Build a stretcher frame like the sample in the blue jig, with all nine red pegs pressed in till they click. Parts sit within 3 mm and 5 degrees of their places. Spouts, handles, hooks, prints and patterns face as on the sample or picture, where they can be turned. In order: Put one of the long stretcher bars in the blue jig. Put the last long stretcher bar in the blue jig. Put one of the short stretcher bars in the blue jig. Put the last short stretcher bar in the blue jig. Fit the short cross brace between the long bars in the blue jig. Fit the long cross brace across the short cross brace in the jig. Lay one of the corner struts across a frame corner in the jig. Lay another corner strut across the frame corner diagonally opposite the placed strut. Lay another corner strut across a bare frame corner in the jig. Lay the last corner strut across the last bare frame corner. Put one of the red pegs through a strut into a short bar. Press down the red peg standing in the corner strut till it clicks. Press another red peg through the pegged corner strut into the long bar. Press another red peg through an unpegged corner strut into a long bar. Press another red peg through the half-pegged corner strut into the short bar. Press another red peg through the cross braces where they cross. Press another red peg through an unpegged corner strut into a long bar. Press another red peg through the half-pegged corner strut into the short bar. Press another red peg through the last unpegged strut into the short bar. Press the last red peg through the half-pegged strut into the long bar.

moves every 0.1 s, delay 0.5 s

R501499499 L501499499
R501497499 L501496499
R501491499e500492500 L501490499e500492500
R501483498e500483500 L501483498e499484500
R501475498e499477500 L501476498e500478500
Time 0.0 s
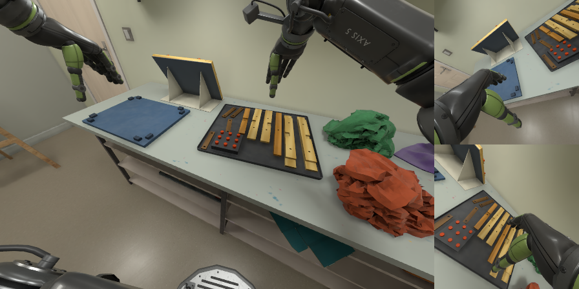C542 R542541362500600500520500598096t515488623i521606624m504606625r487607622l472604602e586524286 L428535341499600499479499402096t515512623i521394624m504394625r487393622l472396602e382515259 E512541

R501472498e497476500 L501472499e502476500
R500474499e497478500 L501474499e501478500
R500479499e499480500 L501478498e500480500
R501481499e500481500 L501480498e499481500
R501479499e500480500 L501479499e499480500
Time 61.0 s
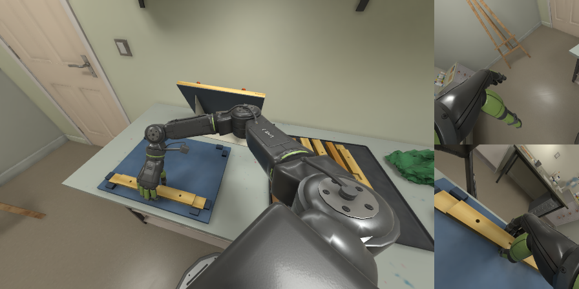C545 R447629313497600501475500403034t515523624i521573625m504573625r488572622l473570609e524569341 L370533212501600499596499471096t515512623i521394624m504394625r487393622l472396602e408523141 E462545

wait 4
Rt500513497i500494499m500497499r500498499
Rt500501500i500500501m500499500r500500501
Rt500498500i500502500m500502500r500502500l500502500
Rt500497500i500505500m500505500r500505500l500505500
R501498499t500495500i500506500m500507500r500506500l500510500
R501497499i500503500m500504500r500505500
R501492500i500501500e499494501
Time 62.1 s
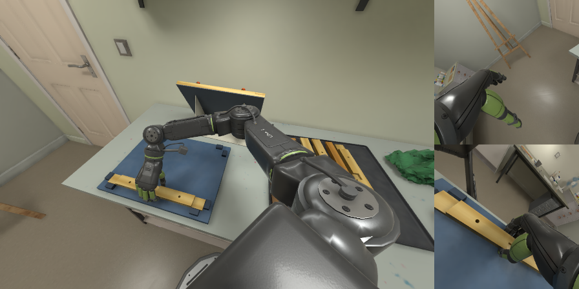C545 R446629312498600501475500403035t515521624i521572625m504572625r488572621l473570609e523569341 L370533212501600499596499471096t515512623i521394624m504394625r487393622l472396602e408523140 E462545

R502487501500501500500e501490502
R505482504500504500500t500501500
R510481507500508500500i500501500
R515485511500513500500
R519492514500517500500
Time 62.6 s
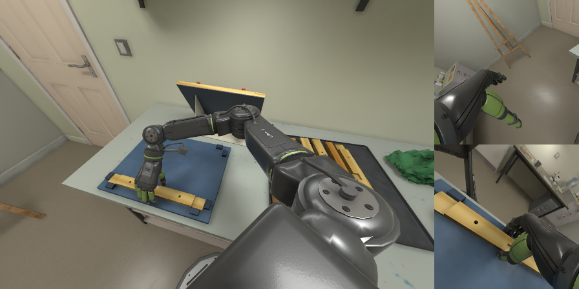C545 R446628312498600501475500403047t515515625i521577625m504578625r488578622l473579609e523569341 L370533212501600499596499471096t515512623i521394624m504394625r487393622l472396602e408523141 E462545

R520495516500519500500
R520495516500520500500
R520495515500520500500e534491501
R521496516500519500500
R522496516500519500500
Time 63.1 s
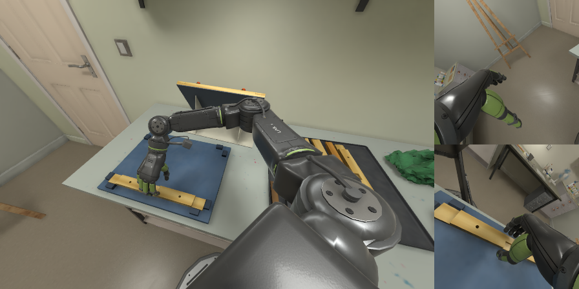C545 R450620316498600501461501408047t515516625i521578625m504578625r488578622l473580609e530564343 L370533212501600499596499471096t515512623i521394624m504394625r487393622l472396602e408523141 E462545

R523497516500519500500
R524498516500519500500
R525499516500519500500
R525499516500519500500
R526499517500519500500
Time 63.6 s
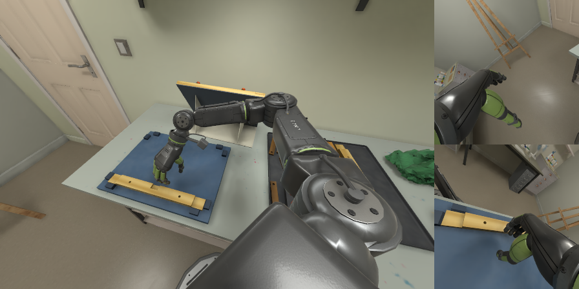C545 R460618324499600502431501428047t515516625i521578625m504578625r488578622l473580609e548560344 L370533212501600500596499471096t515512623i521394624m504394625r487393622l472396602e408523141 E462545

R526499517500519500500e532493488
R526500516500520500500
R526500516500519500500
R528500515500519500500
R529499515500519500500
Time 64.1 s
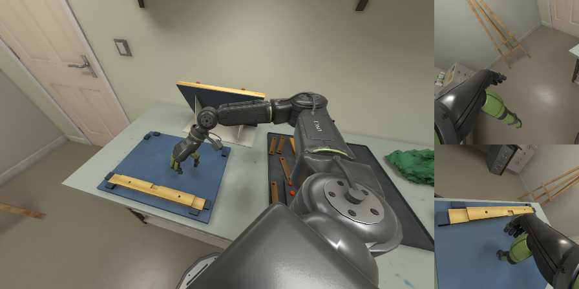C545 R473618333499600502410500457047t515516625i521578625m504578625r488578622l473580609e566558340 L370533212501600499596499471096t515512623i521394624m504394625r487393622l472396602e408523141 E462545

R531499515500519499500
R531499515500519499500
R531500514500519500500
R531500514500519500500
R531499514500519500500
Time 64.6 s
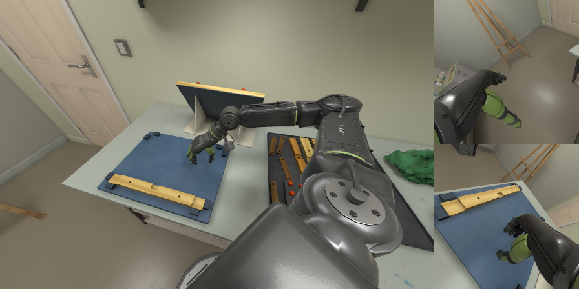C545 R487618341500600502400500492047t515516625i521578625m504578625r488578622l473580609e582556333 L370533212501600499596499471096t515512623i521394624m504394625r487393622l472396602e408523141 E462545

R532499513500520500500
R533499512500520500500
R534499511500519500500
R536500511500519499500e518499476
R536500510500519499500e516500476
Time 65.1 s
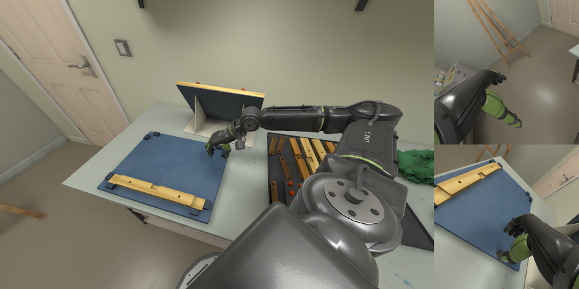C545 R503618349501600501404500527047t515516625i521578625m504578625r488578622l473580609e596555322 L370533212501600499596499471096t515512623i521394624m504394625r487393622l472396602e408523141 E462545

R536500510500519500500e515500476
R536499510500519500500e514499477
R536499509500519500500e513499477
R536499508500519500500e511500477
R537500506500519499500
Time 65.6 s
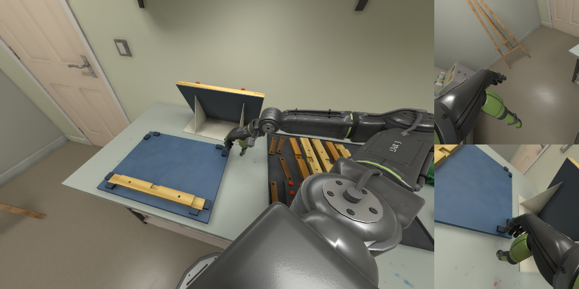C545 R522617356501600501420500560047t515516625i521578625m504578625r488578622l473580609e607553309 L370532212501600499596499471096t515512623i521394624m504394625r487393622l472396602e408523141 E462545

R538500504500519499500
R538500503500520500500
R539500503500520500500
R539499503500519500500e506502479
R539499503500519499500e505503480
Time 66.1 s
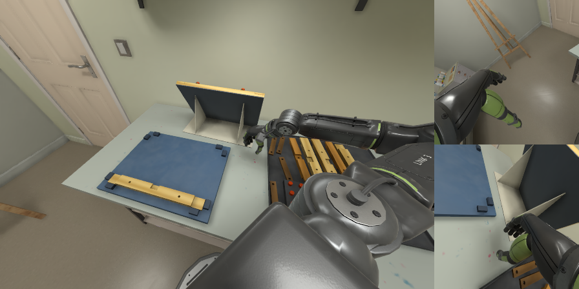C545 R541617360501600500446500584047t515516625i521578625m504578625r488578622l473580609e614553296 L370532212500600500596499471096t515512623i521394624m504394625r487393622l472396602e407523141 E462545

R538500502500519499500e505502482
R538500500500519500500e503501482
R538499499500519500500e504500482
R538499497500519499500e502502482
R537499495500519500500
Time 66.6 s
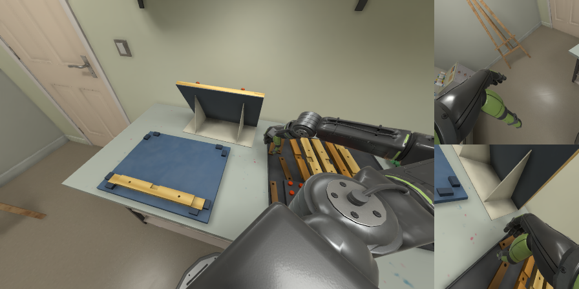C545 R562618362501600500479500598047t515516625i521578625m504578625r488578622l473580609e617553284 L370532212500600500596499471096t515512623i521394624m504394625r487393622l472396602e407523141 E462545

R538500494500520500500
R538499494500520500500
R537499494500519500500
R538499494500519499500
R537499493500519499500e500504489
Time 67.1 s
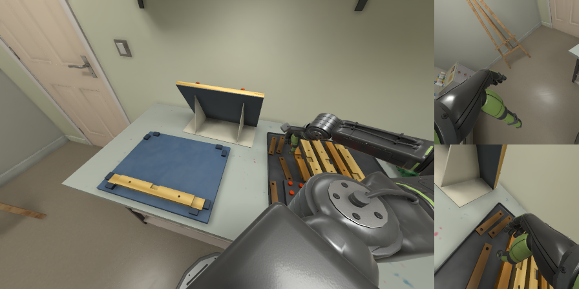C545 R583618361501600500514500599047t515516625i521578625m504578625r488578622l473580609e619554274 L370532212500600500596499471096t515512623i521394624m504394625r487393622l472396602e407523141 E462545

R536499491500519500500
R535500489500519500500
R535499487500519499500
R534499486500519499500
R534499486500519500500
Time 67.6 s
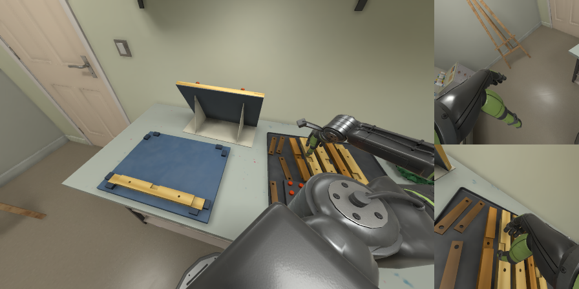C545 R604618358500600499549500587047t515516625i521578625m504578625r488578622l473580609e620554266 L370532212500600500596499471096t515512623i521394624m504394625r487393622l472396602e407523141 E462545

R533500486499520500500e500502493
R533500486499520500500e500503495
R532501486500519499500e500504496 Le500501500
R531502484500519499500
R529504483500519500500
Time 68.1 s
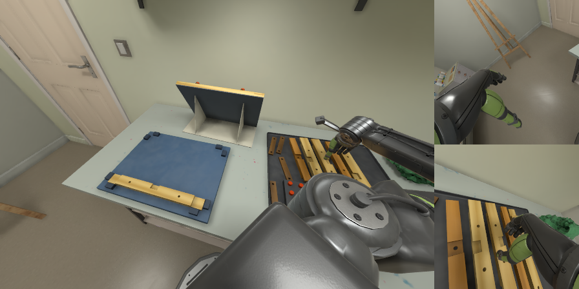C545 R623618351500600500576500565047t515516625i521578625m504578625r488578622l473580609e619555261 L370532212500600500596499471096t515512623i521394624m504394625r487393622l472396602e407523141 E462545

R528505482500519500500
R527505482500519499500
R526505481500519499500
R523505483500517500500
R520504486500515500500
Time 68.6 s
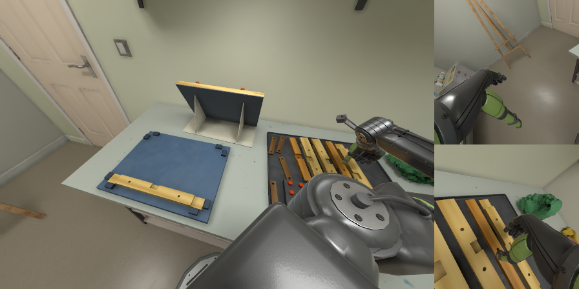C545 R641618343499600499594501533047t515516625i521578625m504578625r488578622l473580609e619556259 L369532212500600500596499471096t515512623i521394624m504394625r487393622l472396602e407523141 E462545

R511502492
R503500498500503499500
hold
hold
hold
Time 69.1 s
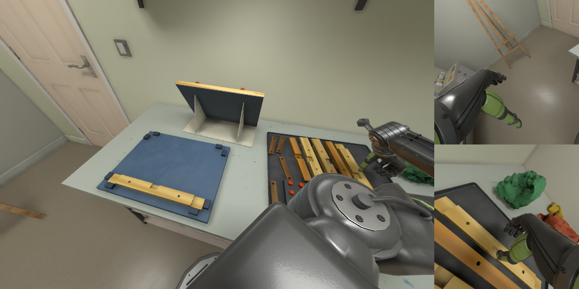C545 R655622333499600500600501500047t515516625i521578625m504578625r488578622l473580609e619557258 L369532212500600500596499471096t515512623i521394624m504394625r487393622l472396602e407523141 E462545

hold
R498499501
R497499502
hold
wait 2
R504500497500503500500
